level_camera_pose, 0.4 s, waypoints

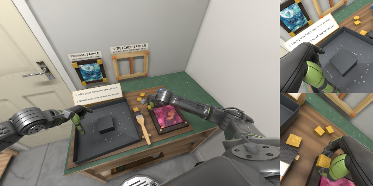R 73 579 450, -4 100 -1, -25 0 97, 28, tips 14 22 124, 24 65 125, 7 66 125, -10 43 56, -22 42 51. L -261 468 272, 30 95 0, 2 0 -100, 71, tips 16 12 123, 15 -106 124, 6 -44 74, -10 -40 67, -21 -39 60. Base. Camera 1429, 0 71 71, 100 0 0
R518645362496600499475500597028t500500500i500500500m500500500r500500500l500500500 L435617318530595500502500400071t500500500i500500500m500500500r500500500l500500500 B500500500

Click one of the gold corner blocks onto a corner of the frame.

R519641362496600499475500597044t501493500i500511500m500511500r500498504l501498503
